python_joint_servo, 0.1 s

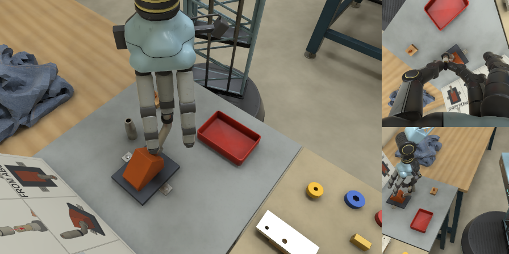R joints 10 33 19 108 -17 42 -8, 685 53 187, 0 -1 -100, 89 45 -1, 4, tips 0 -14 175, 30 95 176, 0 13 177, -30 99 175. Torso joints 563. Camera 1002 202 564, -57 -18 -80, -31 95 1
arm.servo_j([0.176, 0.572, 0.340, 1.889, -0.290, 0.730, -0.135])
arm.gripper.move(0.004)
arm.move_thumb(0.000, -0.014, 0.175)
arm.move_index(0.030, 0.095, 0.176)
arm.move_middle(0.000, 0.013, 0.177)
arm.move_ring(-0.030, 0.099, 0.175)
torso.move(0.563)

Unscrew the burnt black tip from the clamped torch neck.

arm.servo_j([0.277, 0.598, 0.470, 1.885, -0.391, 0.755, -0.507])
arm.gripper.move(0.000)
arm.move_thumb(0.000, 0.020, 0.154)
arm.move_middle(0.000, -0.035, 0.142)
